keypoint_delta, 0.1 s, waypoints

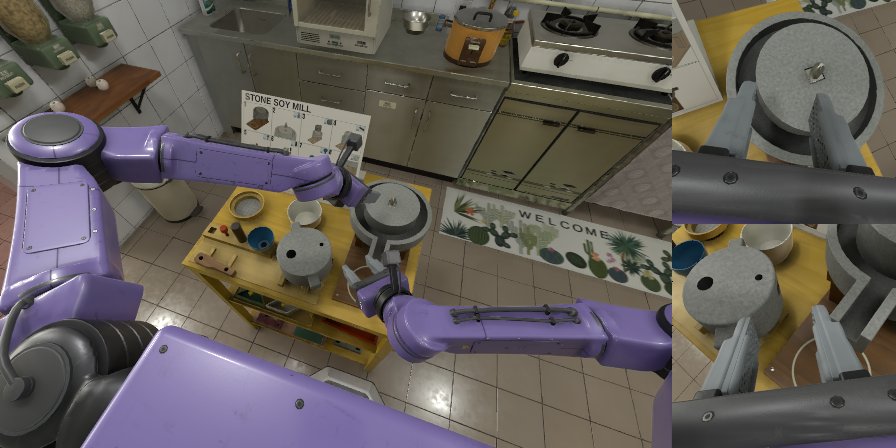R 50 547 254, -36 55 76, 90 0 43, 46. L 72 492 431, 54 70 47, 65 0 -76, 46. Base. Head 18 56. Camera 725, 0 83 56, 100 0 0

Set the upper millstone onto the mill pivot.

R413548468512504508516504500 L467506480476508531456508509 B500500500 E495499
